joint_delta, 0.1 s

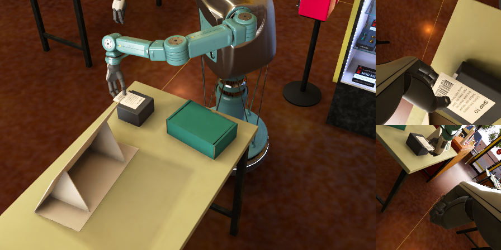R joints 83 69 -64 115 92 -63 -6, 490 -253 156, 0 0 -100, 64 76 1, 0, tips 14 42 124, 22 51 125, 4 49 125. L joints 98 12 -95 58 70 -91 -20, 612 186 86, -11 79 -61, -43 51 74, 26, tips 15 -26 124, 21 -67 125, 4 -67 126. Torso joints 232. Base. Camera 857 1677 1385, -24 -66 -71, -94 35 -1

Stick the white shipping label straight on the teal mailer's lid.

R500500500500499499501500t501502499i499498499m500500500 L510508506513505486501501t500500500i500500500m500500500 B500500500
